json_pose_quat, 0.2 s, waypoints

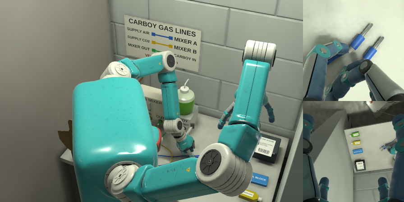R 363 -211 708, 0 0 -100, 0 100 0, 126, tips 0 -73 123, 72 0 123, 0 72 123, -72 0 123. L 378 313 39, 46 -3 -89, 89 -5 46, 0, tips 0 -23 79, 18 0 123, 0 6 96, -18 0 123. Base. Camera -12 -948 1426, 12 77 -63, 99 -16 -2
{"right": {"position": [0.363, -0.211, 0.708], "rotation": [0.001, 0.000, -1.000, 0.000], "gripper": 0.126, "thumb": [0.000, -0.073, 0.123], "index": [0.072, 0.000, 0.123], "middle": [0.000, 0.072, 0.123], "ring": [-0.072, 0.000, 0.123]}, "left": {"position": [0.378, 0.313, 0.039], "rotation": [0.173, 0.708, 0.666, 0.159], "gripper": 0.000, "thumb": [0.000, -0.023, 0.079], "index": [0.018, 0.000, 0.123], "middle": [0.000, 0.006, 0.096], "ring": [-0.018, 0.000, 0.123]}, "base": [0.000, 0.000, 0.000]}

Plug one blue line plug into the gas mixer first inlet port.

{"left": {"position": [0.386, 0.313, 0.030], "rotation": [0.177, 0.710, 0.663, 0.159], "thumb": [0.000, -0.023, 0.085], "index": [0.019, 0.000, 0.123], "middle": [0.000, 0.014, 0.084]}}
